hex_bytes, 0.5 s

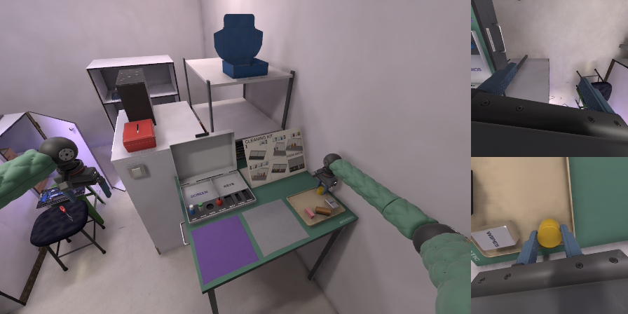R 504 817 755, 0 100 0, -39 0 92, 38. L -541 544 468, 0 100 0, -98 0 -17, 110. Base. Head -10 37. Camera 852, 0 61 79, 100 0 0

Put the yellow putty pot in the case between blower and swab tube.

88B81D4AC800800800B25800800800800800800000800800800800800
